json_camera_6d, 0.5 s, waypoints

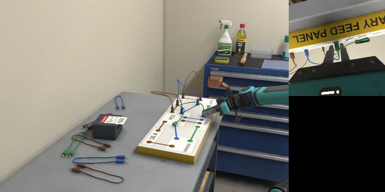R 302 83 1580, -84 35 42, -30 34 -89, 20. Base. Camera 703, -1 -93 -35
{"arm": {"position": [0.302, 0.083, 1.580], "rotation": [0.454, 0.873, 0.178, -0.304, 0.340, -0.890], "gripper": 0.020}, "base": [0.000, 0.000, 0.000]}

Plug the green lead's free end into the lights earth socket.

{"arm": {"position": [0.301, 0.080, 1.581], "rotation": [0.468, 0.866, 0.173, -0.308, 0.344, -0.887], "gripper": 0.027}, "base": [0.000, 0.000, 0.000]}
